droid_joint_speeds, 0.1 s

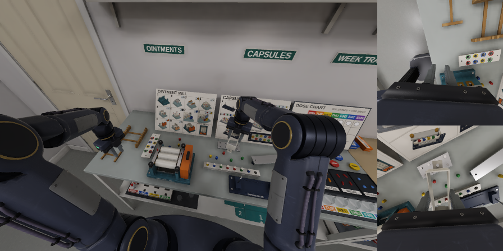R joints -26 44 -26 73 -3 68 27, 561 -148 161, 0 -1 -100, -32 -95 0, 47. L joints -1 7 -31 105 -16 60 53, 352 419 175, 0 0 -100, 97 -26 0, 22. Torso joints 588. Base. Camera 54 16 707, 71 13 -69, 18 -98 0

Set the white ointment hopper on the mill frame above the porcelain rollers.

[-0.36, -0.02, 0.38, 0.12, -0.25, 0.03, -0.69, 0.66, 0.00, 0.00, 0.00, 0.00, 0.00, 0.00, 0.00, 0.80, 0.000, 0.000, 0.000, 0.00]
